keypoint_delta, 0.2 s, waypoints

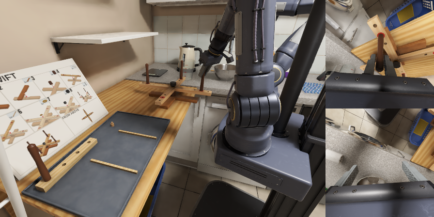R 455 145 1000, 0 100 0, -99 0 -15, 110. L 209 235 839, -25 90 35, -81 0 -58, 20. Base. Camera 401, 0 46 89, 100 1 0

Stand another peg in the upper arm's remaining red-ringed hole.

R500500500500500500500500500 L500499500491500494509501507 B500500500
